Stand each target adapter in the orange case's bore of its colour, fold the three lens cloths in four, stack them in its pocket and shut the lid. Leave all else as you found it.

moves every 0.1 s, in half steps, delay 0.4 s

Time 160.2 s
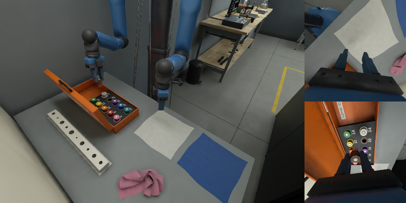C543 R429628425509597477563512577031e448599509 L514637391500600500504500400045e545599462

R506542501
R501532502
R499522503
R500512500
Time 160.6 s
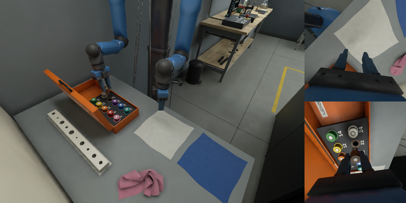C543 R435643425517598486563500577031e448599509 L514637391500600500504500400045e545599462

R500506500
hold
hold
hold
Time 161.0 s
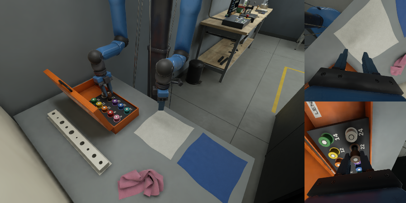C543 R436649425517598486564500577031e448599510 L514637391500600500504500400045e545599462

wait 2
R500500500
R500502500
R500502500
R500502500
R500504500
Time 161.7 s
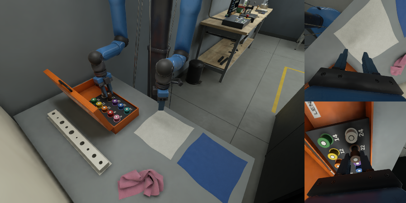C543 R436650425517598486564500577031e448599510 L514637391500600500504500400045e545599462

R500508500
R500508500
R500508500
R500510500
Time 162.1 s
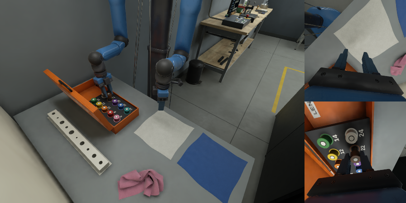C543 R436651425517598486564500577031e448599510 L514637391500600500504500400045e545599462

R500510500
R500510500
R500510500
R500508500
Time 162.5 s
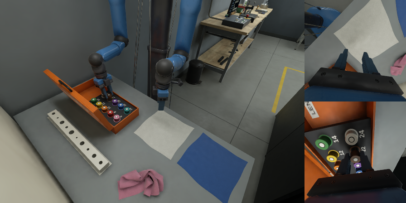C543 R436653425517598486564500577031e448599510 L514637391500600500504500400045e545599462

R500508500
R501508502
R500506500
hold
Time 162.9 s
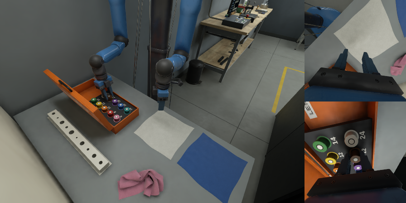C543 R436656425517598486564500577031e448599510 L514637391500600500504500400045e545599462

R500500500
hold
hold
R500500500500500500514 L498500504500502500500
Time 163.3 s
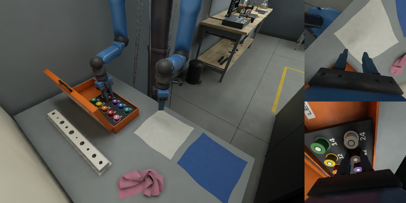C543 R436657425517598486564500577031e448599510 L514637391500600500504500400045e545599462

L495502510500504500500
R500492500 L489504521500508500500
R500482500 L485504528500514500500
R501464502 L479504534500518500500
R504452502500498500500 L477506538500518500500
R513452509502494503500 L477508543500518500500
